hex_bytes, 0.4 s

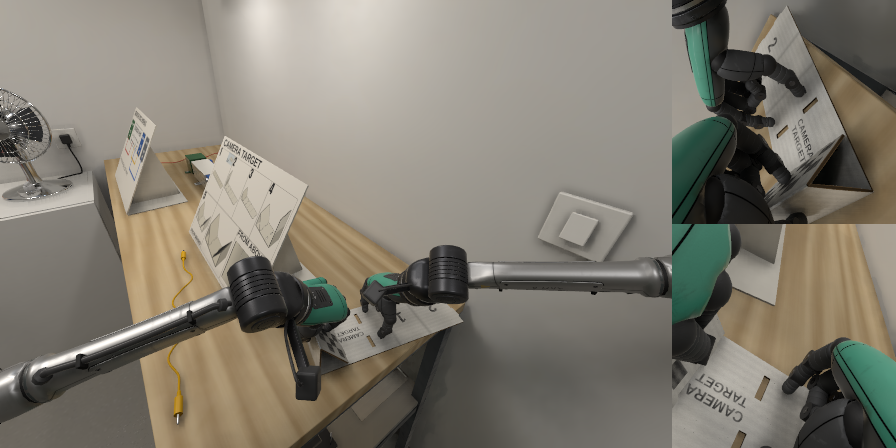R 90 439 372, -9 100 -4, -38 0 92, 30, tips 15 18 124, 15 83 125, 6 44 73, -10 41 65, -21 39 59. L -18 410 320, -18 94 29, -85 0 -53, 14, tips 14 -26 123, 15 -68 125, 6 -44 67, -10 -42 59, -22 -41 54. Base. Camera 456, 2 51 86, 100 -3 0

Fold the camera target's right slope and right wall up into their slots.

800800800800800800A148008008008008008008008008008008008008008008008097EA7FF800800800FFF8097D17F38028118038007F37F08037F77E47F47E77ED800800800
